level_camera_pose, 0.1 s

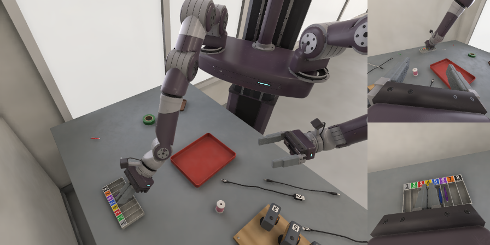R -206 679 340, -62 65 -45, -60 -2 80, 5. L 272 519 418, -97 19 -13, -10 16 98, 94. Base. Camera 1541, 0 69 73, 100 -1 0
R449670335438565455440498580005 L568630354403519487490516598094 B500500500

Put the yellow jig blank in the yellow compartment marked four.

R449671335438565455440498580000 L568630355403518487490516598094
